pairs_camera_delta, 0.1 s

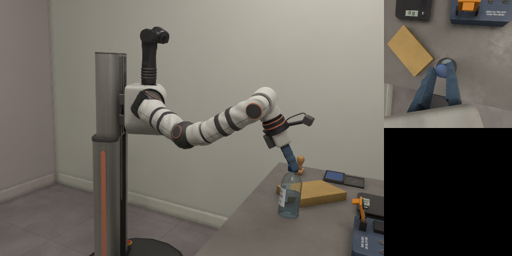R 292 108 948, 45 88 15, -8 20 -98, 28. Camera 1197, 4 -98 -20

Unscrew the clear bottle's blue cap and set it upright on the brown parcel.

position x=-2 y=+2 z=+1 rotation rx=-0.2 ry=+5.9 rz=+1.2 grip=-8
